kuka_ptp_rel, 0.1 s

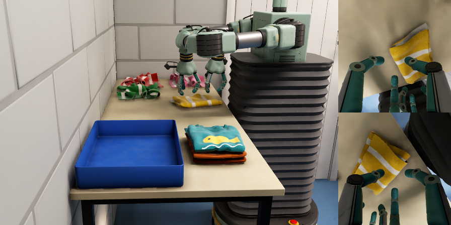R joints 82 8 -92 129 -145 129 143, 310 -25 93, 9 -16 -98, -35 92 -19, 53, tips 0 -34 147, 30 18 147, -30 17 147. L joints 87 23 -94 107 -118 91 -14, 438 20 97, -5 -18 -98, 33 -93 15, 53, tips 0 34 147, 30 -17 147, -30 -17 147. Torso joints 328. Base. Camera 600 1597 506, -5 -95 -31, -100 5 1

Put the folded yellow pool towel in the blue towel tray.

R: PTP_REL {A1 -0.13, A2 -0.39, A3 -0.06, A4 -0.19, A5 -0.40, A6 0.51, A7 1.26}
L: PTP_REL {A1 -0.07, A2 -0.18, A3 -0.12, A4 -0.08, A5 0.07, A6 -0.30, A7 -0.99}
L: GRIP(52.9)
